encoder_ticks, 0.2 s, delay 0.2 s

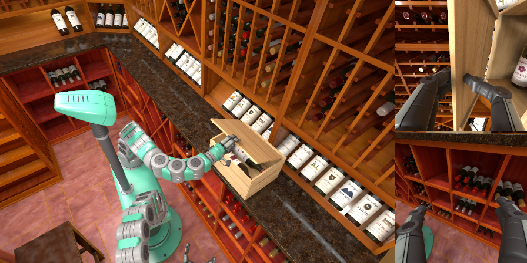R joints 98 13 10 27 27 29 -67, 197 -557 918, 79 50 -35, 56 -82 9, 126, tips 0 -75 146, 12 74 147, -12 74 147. L joints -62 11 -12 14 -71 29 88, 500 -305 1383, 97 23 1, 0 4 -100, 1, tips 0 12 140, 12 -7 147, -12 -7 147. Camera 35 -849 2206, 30 60 -74, 90 -44 0
3158,2200,2164,2360,2351,2374,1282,126,0,-75,146,12,74,147,-12,74,147,1348,2171,1913,2206,1244,2381,3045,1,0,12,140,12,-7,147,-12,-7,147

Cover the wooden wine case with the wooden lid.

3158,2200,2164,2360,2351,2374,1282,126,0,-75,146,12,74,147,-12,74,147,1350,2166,1894,2226,1266,2375,3124,0,0,-1,138,12,25,123,-12,24,124
